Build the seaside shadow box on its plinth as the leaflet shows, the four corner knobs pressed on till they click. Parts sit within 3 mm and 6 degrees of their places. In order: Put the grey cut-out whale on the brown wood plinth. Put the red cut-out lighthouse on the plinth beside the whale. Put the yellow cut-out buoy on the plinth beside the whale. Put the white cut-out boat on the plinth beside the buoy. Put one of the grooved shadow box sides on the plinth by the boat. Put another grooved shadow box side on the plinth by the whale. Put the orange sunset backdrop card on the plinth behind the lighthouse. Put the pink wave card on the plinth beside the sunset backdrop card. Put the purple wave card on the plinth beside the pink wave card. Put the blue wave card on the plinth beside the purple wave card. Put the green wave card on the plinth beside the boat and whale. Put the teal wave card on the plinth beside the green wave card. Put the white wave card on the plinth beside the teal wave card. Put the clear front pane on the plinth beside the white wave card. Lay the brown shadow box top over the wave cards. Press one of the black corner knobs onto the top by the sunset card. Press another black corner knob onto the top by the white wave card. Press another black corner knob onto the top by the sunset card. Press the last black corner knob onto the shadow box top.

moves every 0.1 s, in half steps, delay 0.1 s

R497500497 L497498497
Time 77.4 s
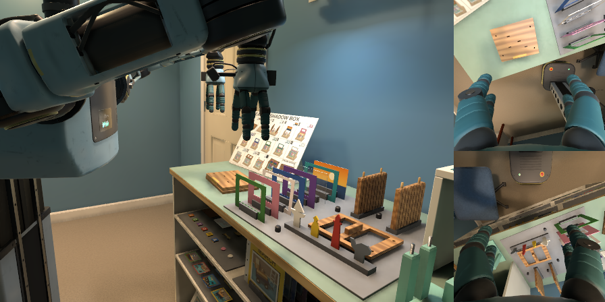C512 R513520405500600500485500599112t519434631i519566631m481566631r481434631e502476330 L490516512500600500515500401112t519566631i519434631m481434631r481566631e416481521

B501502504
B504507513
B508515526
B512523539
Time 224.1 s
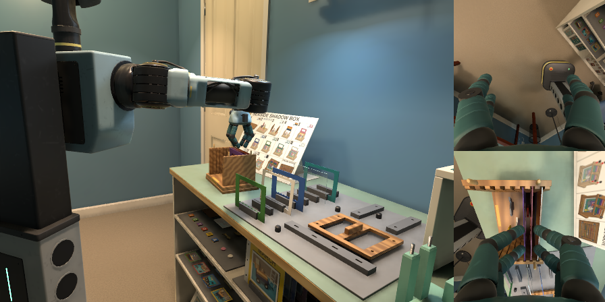C512 R517552529501600501591499541013t519485631i519514631m481515631r481485631e521503451 L329516555501600500594499466112t519566631i519434631m481434631r481566631e286482494

R580488383498490500500
R582500381498490500500
R582514381496490501500
R580524383496490501500
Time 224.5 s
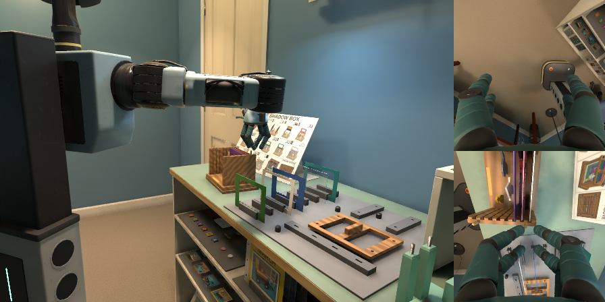C512 R529551511501600501589499545013t519485631i519514631m481515631r481485631e525502437 L329516555501600500594499466112t519566631i519434631m481434631r481566631e286481494

R575532389497490503500
R569534396499490502500
R559528413498492500500
R545522431500494500500
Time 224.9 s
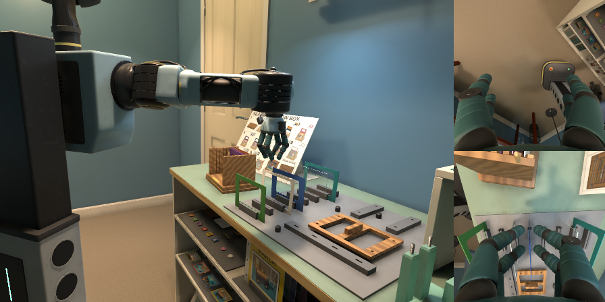C512 R542556493500600500586500551013t519485631i519514631m481515631r481485631e526501420 L329516555501600500594500466112t519566631i519434631m481434631r481566631e286481494

R528514456
R515508476500498500500
R505502488
hold
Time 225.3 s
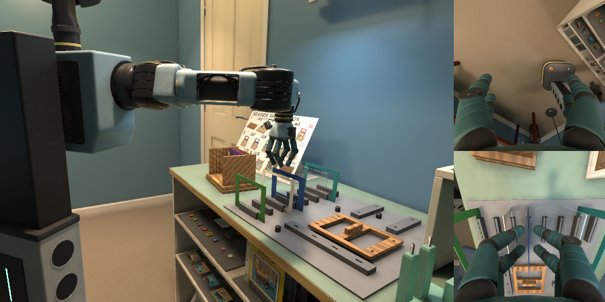C512 R547559486500600500585500553013t519485631i519514631m481515631r481485631e525500412 L329516555500600500594500466112t519566631i519434631m481434631r481566631e287481494

hold
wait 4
R498498500
hold
hold
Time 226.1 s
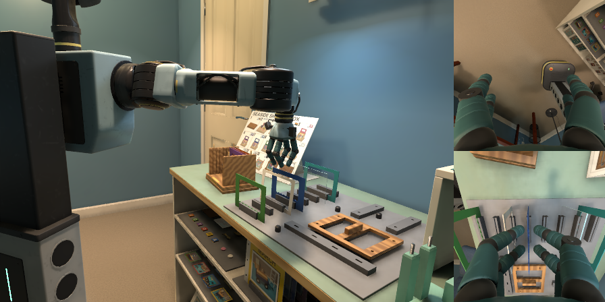C512 R547559486500600500585500553013t519485631i519514631m481515631r481485631e525500412 L329516555500600500594500466112t519566631i519434631m481434631r481566631e286481494

hold
R496506499
R496512499
R494524500
R494530500500500498500
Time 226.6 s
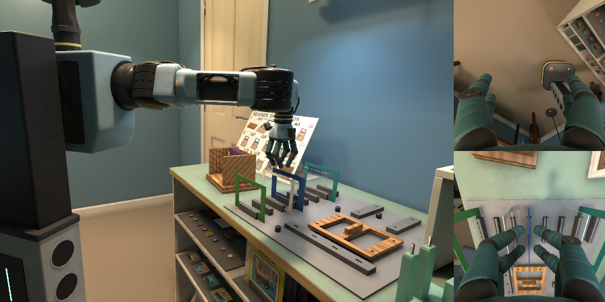C512 R546560486500600500585500553013t519485631i519514631m481515631r481485631e525500412 L329516555500600500594500466112t519566631i519434631m481434631r481566631e286481494

R496530499
R497522497
hold
hold
